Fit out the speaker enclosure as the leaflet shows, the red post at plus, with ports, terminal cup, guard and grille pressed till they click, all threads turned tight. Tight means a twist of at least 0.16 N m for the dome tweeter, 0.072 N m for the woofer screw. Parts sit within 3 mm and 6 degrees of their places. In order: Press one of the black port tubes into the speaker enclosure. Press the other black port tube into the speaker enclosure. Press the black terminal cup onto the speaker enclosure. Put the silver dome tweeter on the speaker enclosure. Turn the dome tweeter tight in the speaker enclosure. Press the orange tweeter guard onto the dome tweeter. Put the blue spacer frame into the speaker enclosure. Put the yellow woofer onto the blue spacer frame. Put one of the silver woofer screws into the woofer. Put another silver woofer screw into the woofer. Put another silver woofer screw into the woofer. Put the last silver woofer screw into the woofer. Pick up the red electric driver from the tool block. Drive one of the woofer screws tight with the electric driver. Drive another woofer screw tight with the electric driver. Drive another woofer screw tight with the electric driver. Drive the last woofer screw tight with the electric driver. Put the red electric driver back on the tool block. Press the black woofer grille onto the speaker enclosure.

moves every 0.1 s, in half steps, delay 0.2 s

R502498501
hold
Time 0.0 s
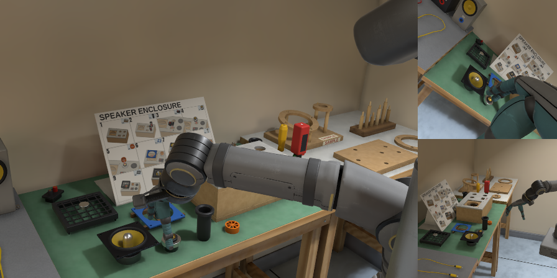C522 R484614417500600501461499592080t513490603i520589604m505590605e571575372

Ri501500500
R502500504m501500500
R502500504i502500500m502500500
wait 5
R502494501
R502482501e500482500
R502464501e500464500
R502444504e500448500
R502432504e499442502
R502432504e499442502
R502436501e499442502
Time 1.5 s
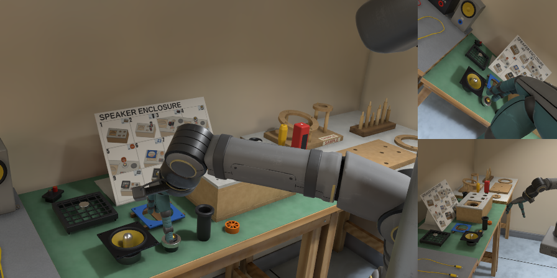C522 R484608417500600501461499592080t513490603i520589604m505590605e571568372

R502442501e500444500
R502446501e500444500
R502452504e501444498
R502464504e501452498
hold
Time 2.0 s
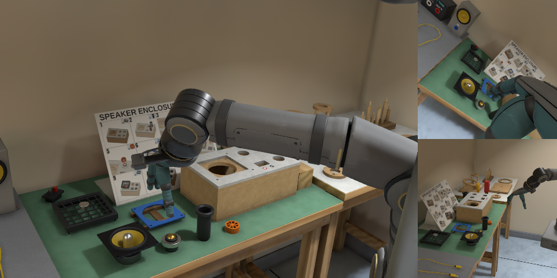C522 R484595417500600501461499592080t513490603i520589604m505590605e571556372

hold
hold
hold
hold
Re505494512
hold
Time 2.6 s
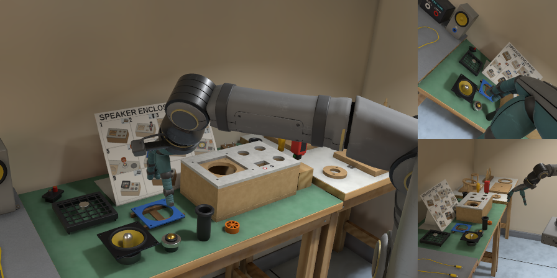C522 R484592417500600501461499592080t513490603i520589604m505590605e572553372

hold
hold
hold
hold
B506496504
B517489511
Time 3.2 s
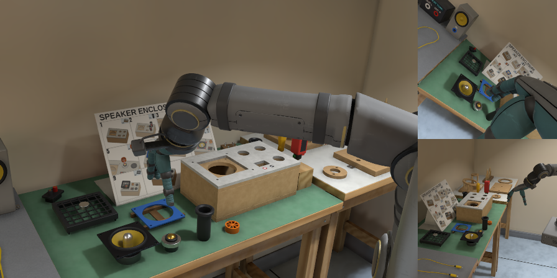C522 R484592417500600501461499592080t513490603i520589604m505590605e572552373

B531482520
B542476526
B550471531
B554468535
B555468536
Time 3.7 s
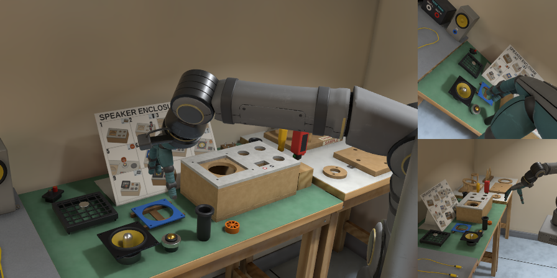C522 R484592426500600501456499590080t513490603i520589604m505590605e575552391

B553470534
B547473530
B539477525
B527483518
B515491510
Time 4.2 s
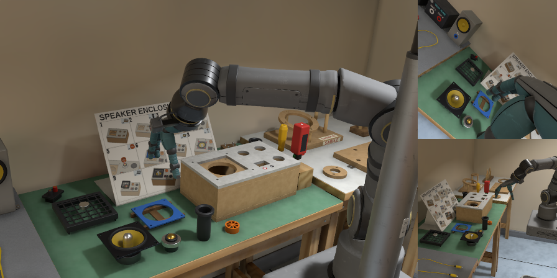C522 R482592443500600501445500584080t513490603i520589604m505590605e577552417

hold
hold
hold
hold
hold
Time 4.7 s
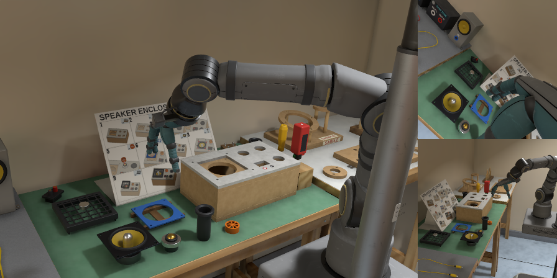C522 R481592446500600501443499582080t513490603i520589604m505590605e577552421

hold
R500498506500496500500i500499500
R504496520500478500500t500504501i500493501m500495500
R507494538500456500500i500492501
R509496553500436500500t500504501i500493501m500495500
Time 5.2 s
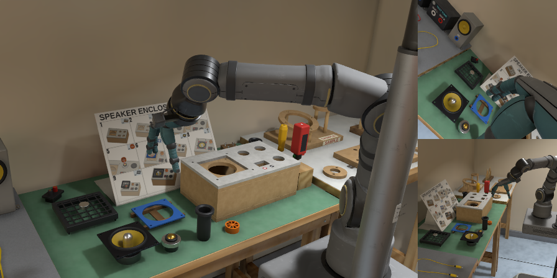C522 R482592447500600501439499579080t513492604i520584605m505587605e578551422

R510500562498426499500t500506500i500497500m500495500
R508504563498422499500m500495500
R508500563498422499500t500512501i500495500m500495500
R509496566499422502500t500501500i501500500m500498500
R510494567500422503500t500499500i500501500
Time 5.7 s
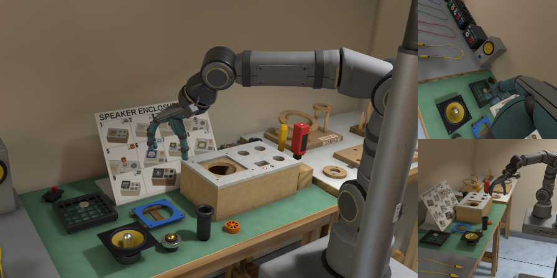C522 R483592458501600500410501543067t513500605i520579605m505580605e585547435

R510496567500422503500
R510496565502420501500
R510498567500420500500
R512504569500420500500
R516520578500426500500
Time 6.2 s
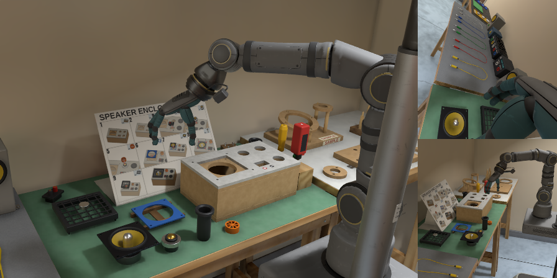C522 R485591470500600500401500490067t513499605i520579605m505579605e583547445

R522542584500434500500
R529574582500462500500
R535600576500492500500
R538618566500518500500
R538626560500530500500
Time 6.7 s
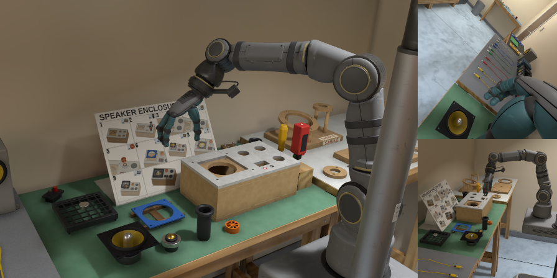C522 R490601486501600500411500454067t513499605i520579605m505579605e577549459

R539628558500536500500
R538630557500538500500
R538630557502538501500
R538626554503538500500
R534612549501532498500
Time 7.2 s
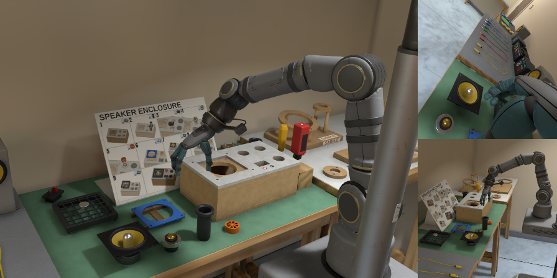C522 R497627498500600499403500476067t513499605i520579605m505579605e578550462

R528590541501526498500
R519556527500516500500
R509528514
R505508504500504500500
hold
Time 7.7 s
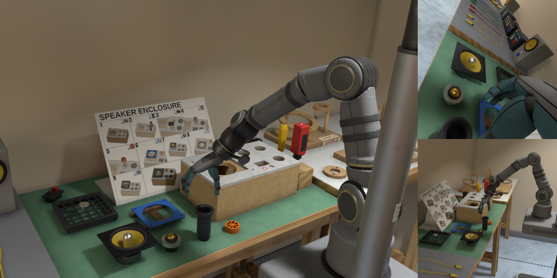C522 R502644505500600500400500492067t513499605i520579605m505579605e577552469

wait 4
R499498502
hold
hold
hold
R507526504
R513554506502500501500e504516538
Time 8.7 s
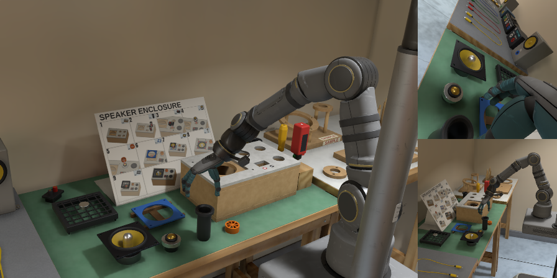C522 R502644505500600500400500493067t513499605i520579605m505579605e577552469

R515572508
R510570506t500502500i500498500m500497500
R506550502t500504500i500496500m500495500
R502528501t500504500i500496500m500495500
Rt500502500i500499500m501500500
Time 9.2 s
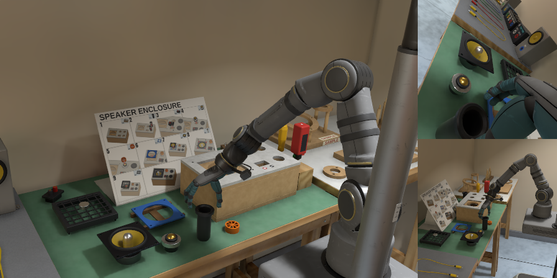C522 R504657506500600500400500493062t513502605i520577605m505576605e577556477

Rt500507500i500497500m500497500
R502500501t500501500i500498500m500499500
Rt500504500i500498500m500497500
Rt500513499i500493500m500492499
Rt500504500i500496500m500495500
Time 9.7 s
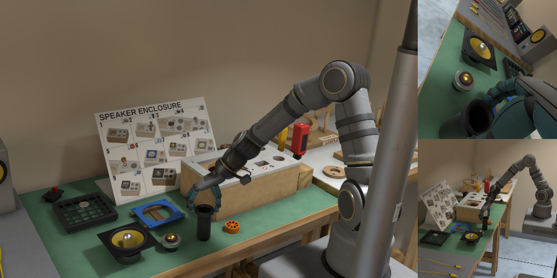C522 R504657506500600500400500493054t513507605i520573605m505573605e577557478

Rt500499500i500496500m500495500
Rt500508500i500496500
Rt501521497i499492500m500492499
Rt502531493i499489499m500489497
Rt502528493i499488498
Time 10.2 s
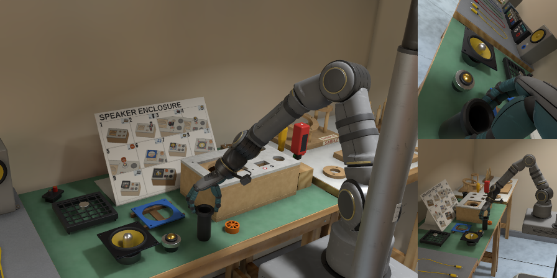C522 R504657506500600500400500493046t513511605i520570606m505569605e577557478

Rt502528493i499485498m500485496
Ri499484498
hold
hold
R500466506
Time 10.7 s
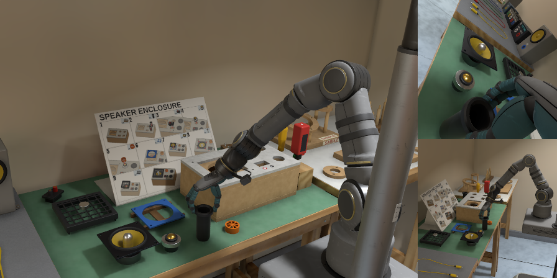C522 R504658506500600500400500493045t513512605i521570605m506569605e577557478

R501432511500504500500
R502398531500512500500
R502382549500522500500
R503372564498528499500
R503370572498530499500
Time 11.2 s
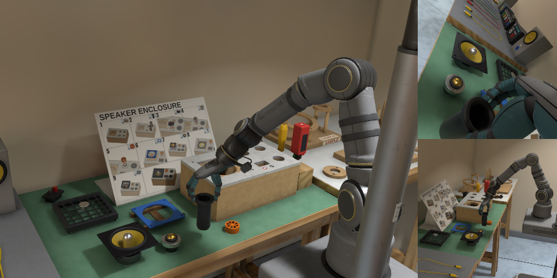C522 R504642511500600500400500500045t513512605i521570605m506569605e578552471

R505374579498534499500
R509386590500538500500
R517418608500546500500
R528452626500554500500
R537480639500560500500
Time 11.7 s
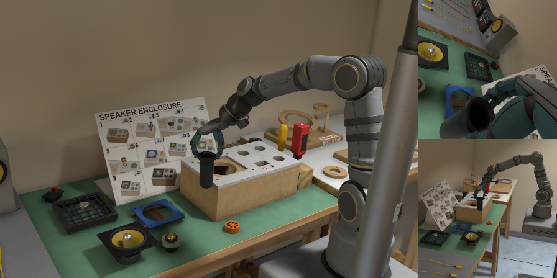C522 R506620527500600500403500523045t513512605i521570605m506569605e579551466

R545490643500562500500
R550496640500562500500
R557498638501562498500
R565500635503562500500t503528493i498485498
R572500633503562500500
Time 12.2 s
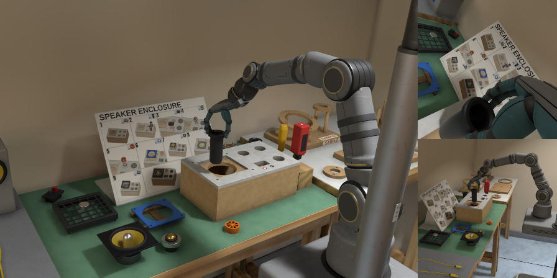C522 R515617555500600499421501561045t513512605i521570605m506569605e576555475

R581502627503560500500
R586502623500560500500
R593502619500560500500
R597500614500560500500
R602502608501560498500
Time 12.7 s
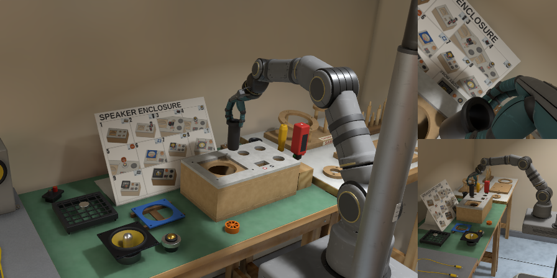C522 R531617581500600499454501589045t513512605i520570605m506569605e572564486

R601508600501556498500
R586526578501546498500
R563538553501532498500
R534534528503518500500
hold
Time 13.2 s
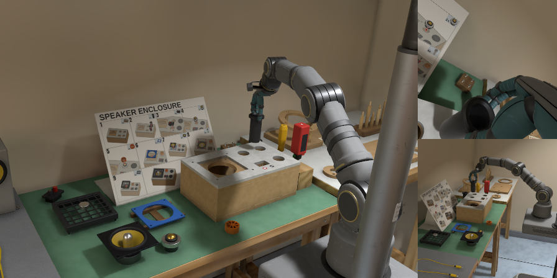C522 R550621600500600499489501599045t513512605i520570605m506569605e572576497

hold
R500502500
hold
hold
R507506495
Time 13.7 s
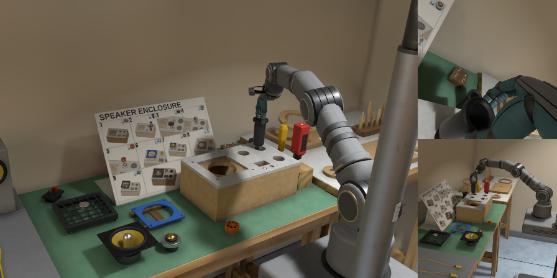C522 R551623601500600500492500600045t513512605i520570605m506569605e572577498

R512512492501500498500
R512524489
R508536494
R504558495
R501576498
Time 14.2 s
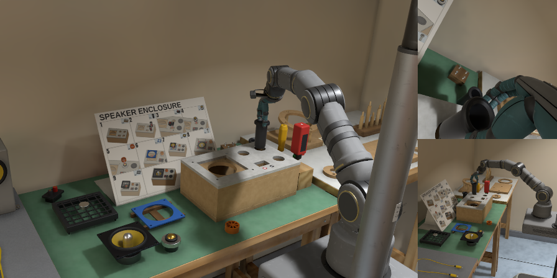C522 R553626599501600501492499600045t513512605i520570605m506569605e572575496

R500588500
R500590500
R500578500
R500562500
R500538500
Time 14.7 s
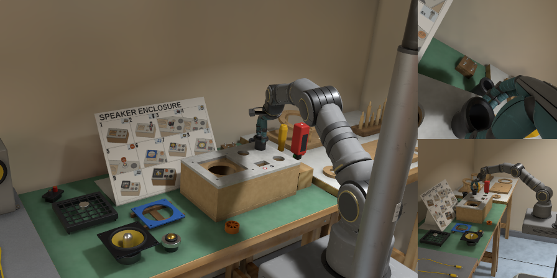C522 R553643599501600500492500600045t514512605i520570605m506569605e571578498

hold
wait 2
Rt501522496i499489499m499490498
Rt500507499i499496500m500496499
Rt500499500i500501500m500501500
Rt500499500i500501500
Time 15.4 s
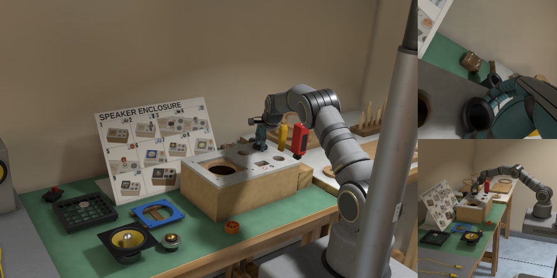C522 R553647599501600500491500600046t514511605i520570605m505569605e570579499

Rt500499500i500502500m500502500
Rt500498500i500503500m500502500
Rt500494500i500506500m500506500
Rt500493500i500504500m500507500
Rt499493500i500501500m500507500
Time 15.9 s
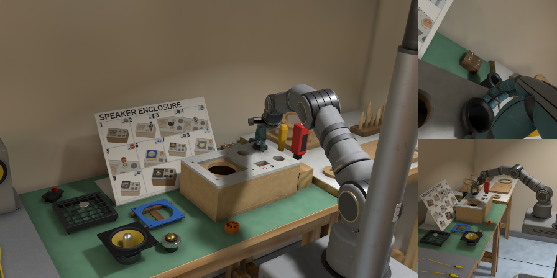C522 R553647599501600501492499600055t514507605i520576605m506573605e570579499

Ri500498500
R500500500t499498500m500500501
R497486500t500508500i500497500m500495500
R494472500497500500500t501519499i499492500m500490500
R493468502t502528496i499488500m500486498
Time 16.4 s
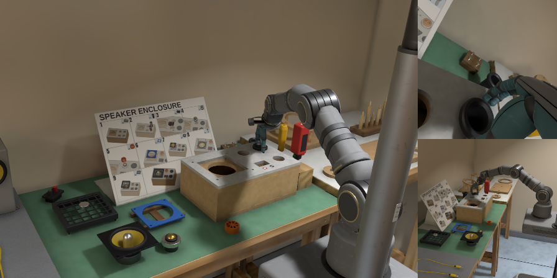C522 R553647599501600501492500600055t513507605i520573605m506575605e570579499

R496476502t501521496i499490499
R499490502t501516496i500488498m500488498
R500500500t500511497i500489498m500489499
R500506500t499486503i501501501m500500502
R500508500
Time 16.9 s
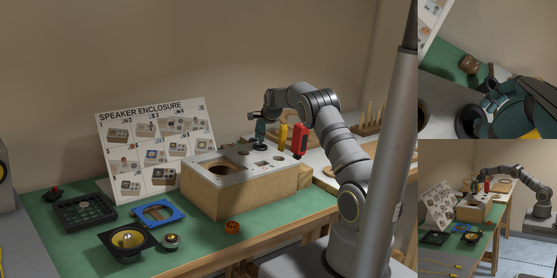C522 R552643599501600499492501600011t514533600i519557604m506558603e570579498

R500508500
R501510498
R501512498
R501516498
R501520496
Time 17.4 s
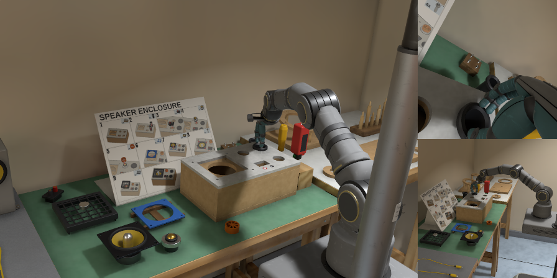C522 R552645599500600500492500600033t513516604i520562605m506562605e570579499

R502526494
R501530493m500501501
R501534493
hold
Rt499500501
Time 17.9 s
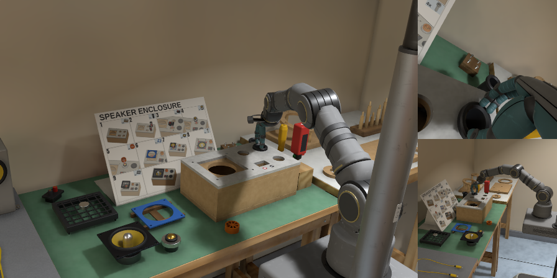C522 R552645599500600502491498600033t513517604i520563605m506563604e570579498

Rt500504500i499497500m500499501
Rt500506499i499496499m500498500
hold
Rm500497500
R501516498
R501486498
R503454487t500503500i500497500m500498501
R509418465t500494501i500504501m500506501
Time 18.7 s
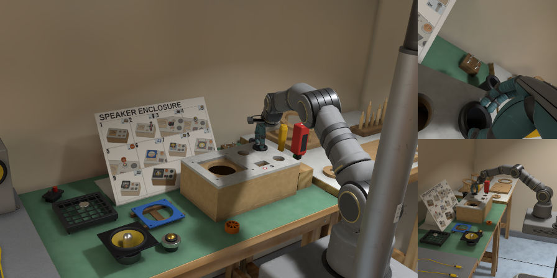C522 R552646599500600501491499600033t513518604i520564605m505564604e570578498

R516394439t500482501i500514501m500515501
R520390419t500480500i500516500m500516500
R524394409i500511499m500511500
R524394406t500493500
R525396405i500502500
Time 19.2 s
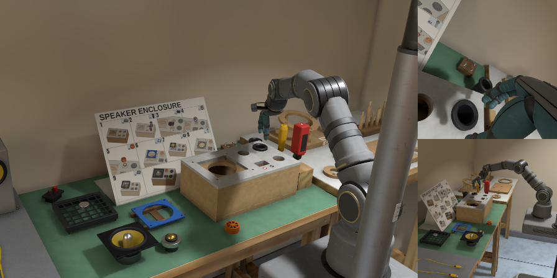C522 R554629589500600500491500600060t513504605i520576606m506577605e573563486

R523396404
R523404411
R520418422
R516440445
hold
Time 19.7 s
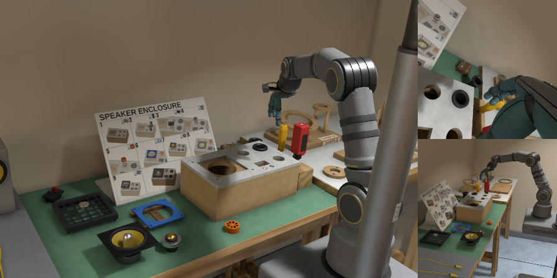C522 R559609570500600500491500600068t513499605i520580605m506580605e580551466

R502486489
hold
hold
hold
R502500501
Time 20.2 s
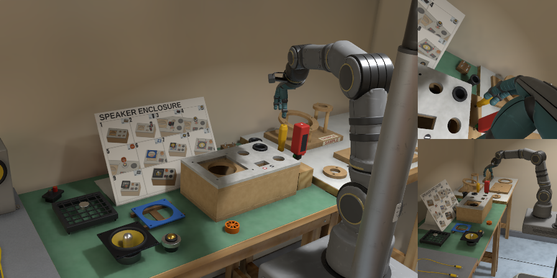C522 R560603564500600500492500600068t513499605i520580605m506580605e582549463

B505504500
B515509500
B527516501
B537523501
B545528501
B551532501
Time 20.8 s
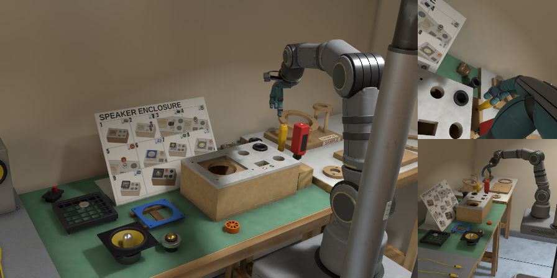C522 R553603568500600500491500600068t513499605i520580605m506580605e571549467

B556534501
B558536501
B557535501
B554534501
B548530501
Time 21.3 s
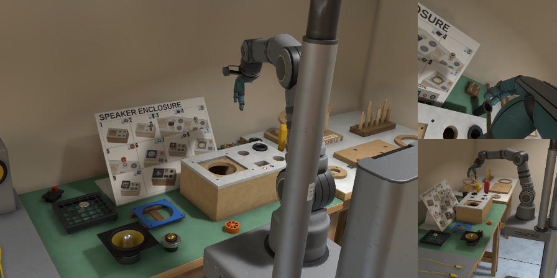C522 R522603581500600500491501600068t513499605i520580605m506580605e541549480

B541526500
B532520500
B522513500
B511506501
hold
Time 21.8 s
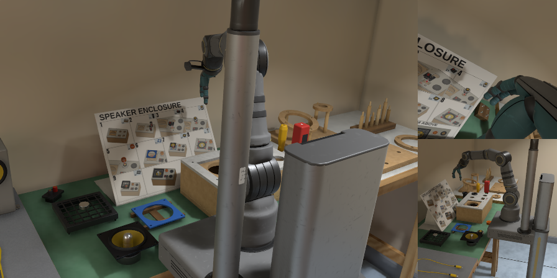C522 R498603591501600499491501600068t513499605i520580605m506580605e520549490

hold
hold
hold
R521516518500502500500
R543534535500506500500
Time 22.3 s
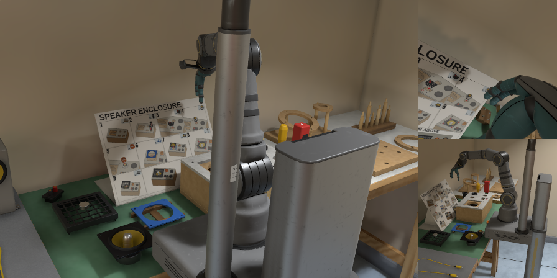C522 R497603592501600500491501600068t513499605i520580605m506580605e519549490

R567554557500510500500
R581566568500512500500
R589572575500514500500
R593574576500514500500
R593574576502514501500
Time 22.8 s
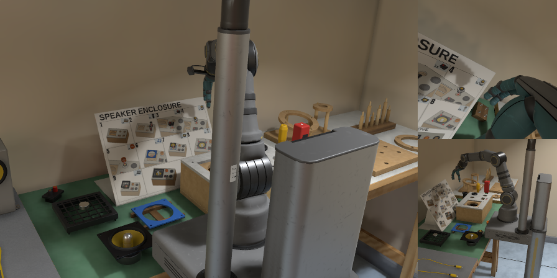C522 R509613602500600499497501600068t513499605i520580605m506580605e518553499

R593574576502514501500
R591576575503514500500
R591576575501512498500
R591576575501512498500
R591574575502512501500
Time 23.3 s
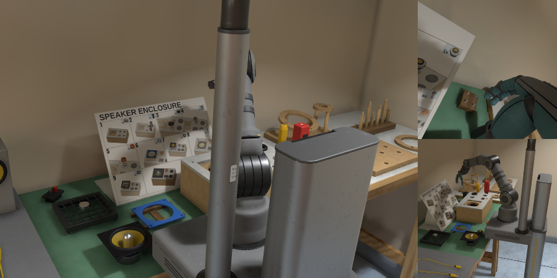C522 R526626616500600499506501600068t513499605i520580605m506580605e521563515

R591574575502514501500
R590572574503514500500
R579564564501512498500
R561552551501510498500
R539532531
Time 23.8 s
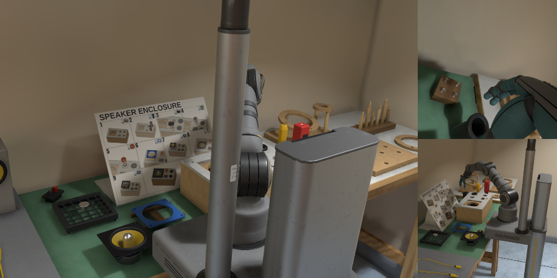C522 R547643632500600499516501599068t513499605i520580605m506580605e530582531

hold
hold
hold
hold
R501520498502500501500
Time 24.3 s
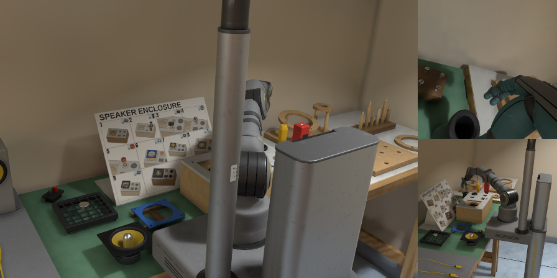C522 R552647636500600500518500598068t513499605i520580605m506580605e533590534

R503540497
R503554497
R501554498t500502500i500498500m500497500
R501540498t500504500i500496500m500495500
R501524498i500496500m500495500
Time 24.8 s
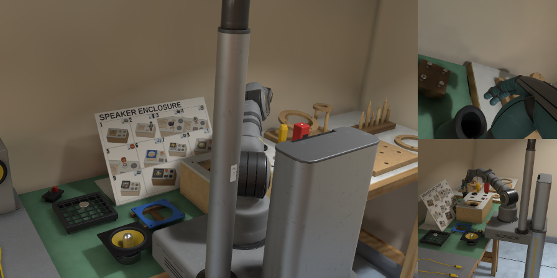C522 R552655636500600500518500598065t513500605i520579605m506578605e533592534

R500510500t500504500i500496500
Rt500503500i500498500m500498500
Rt500512500i500494500m500494499
Rt500503500i500496500m500497500
Rt500503500i500496500m500495500
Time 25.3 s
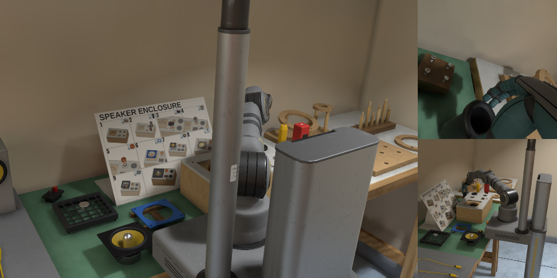C522 R552657636500600500518500598054t513507605i520573605m505573605e533593535

Rt500502500i500499500m500498500
Rt501514498i500494499m500494499
Rt502525496i499489499m500490498
Rt502527494i499488499m500487497
Rt501528494i499485499m500484497
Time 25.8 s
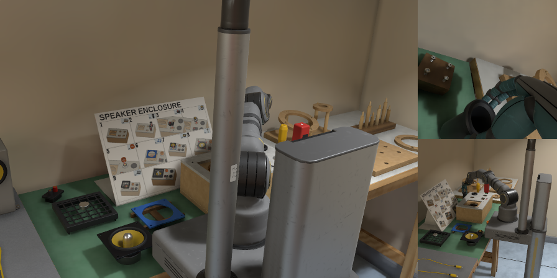C522 R552657636500600500518500598047t513511605i520570605m505570605e533593535

Ri499485498
hold
Rt502528493
hold
hold
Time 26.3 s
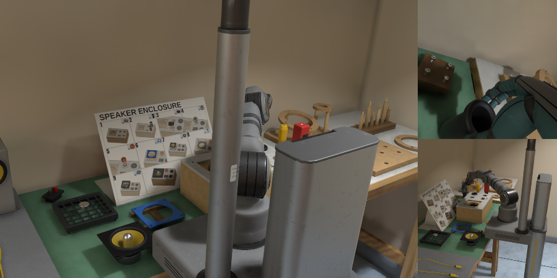C522 R552657636500600500518500598046t513511605i521568605m506569605e533593535

R500470497500498500500
R500440494500496500500
R498404487500492500500
R496384478500486500500
R494372471500482500500
R492368466500478500500
